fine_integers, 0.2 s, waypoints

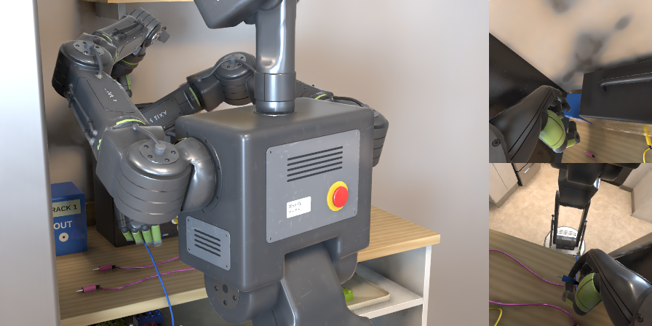R 402 -17 88, 24 -41 -88, -88 28 -38, 1, tips 18 34 107, 19 54 109, 7 45 63, -10 43 56, -22 42 51. L 605 -52 317, 0 -4 -100, -93 -38 1, 11, tips 17 -28 106, 18 -66 108, 6 -44 75, -10 -40 66, -21 -39 60. Base. Camera -813 782 627, 73 -63 -25, -65 -76 0
40248,-1679,8845,16964,-24889,7661,57,1828,3382,10703,1871,5388,10869,683,4489,6264,-989,4326,5572,-2189,4204,5063,60455,-5198,31660,25814,-17331,374,1139,1689,-2833,10626,1752,-6591,10786,572,-4352,7468,-991,-4035,6601,-2126,-3941,5992,0,0,0

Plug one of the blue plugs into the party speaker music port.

40247,-1682,8852,16962,-24887,7666,23,1961,4786,9908,2168,3880,9916,680,4538,6242,-998,4330,5571,-2183,4256,4979,60453,-5201,31660,25818,-17333,372,1127,1722,-2750,10674,1743,-6604,10775,564,-4365,7473,-996,-4038,6575,-2100,-3944,5998,1,2,1
